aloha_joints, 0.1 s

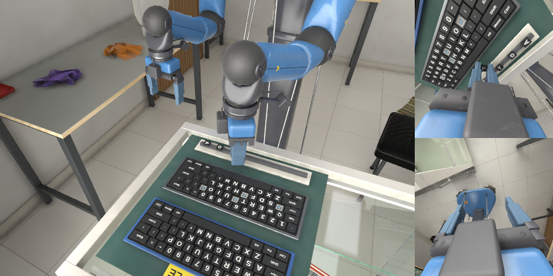R joints -6 3 112 0 -114 6, 437 -175 1017, 1 0 -100, 0 -100 0, 94. L joints -7 26 84 0 -110 -48, 579 158 1044, 0 0 -100, -82 -58 0, 15. Torso joints 837. Base. Camera 978 360 1485, -62 -44 -66, -56 83 -2
[-0.117, 0.453, 1.474, -0.004, -1.927, -0.842, 0.16, -0.113, 0.046, 1.958, -0.002, -1.994, 0.111, 1.00, 0.837, 0.000, 0.000, 0.000]

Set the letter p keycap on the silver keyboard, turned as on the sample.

[-0.132, 0.568, 1.286, -0.003, -1.855, -0.373, 0.13, -0.113, 0.045, 1.960, -0.002, -1.994, 0.111, 1.00, 0.837, 0.000, 0.000, 0.000]
